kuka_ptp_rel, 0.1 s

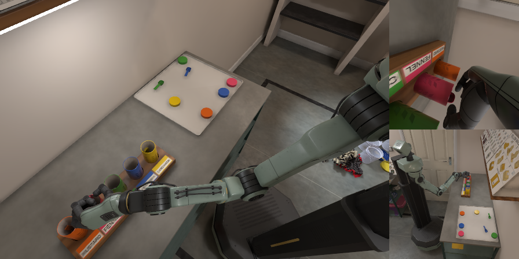R joints -88 30 88 -19 -47 -60, 197 774 138, 76 54 -36, -57 82 0, 24, tips 22 26 129, 22 86 130, 8 52 87, -13 49 77. Torso joints 534. Base. Camera -76 526 822, 52 -20 -83, -31 -95 4

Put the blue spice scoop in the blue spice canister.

GRIP(24.3)
SET_middle({middle_x -0.3, middle_y -0.1, middle_z 1.0})
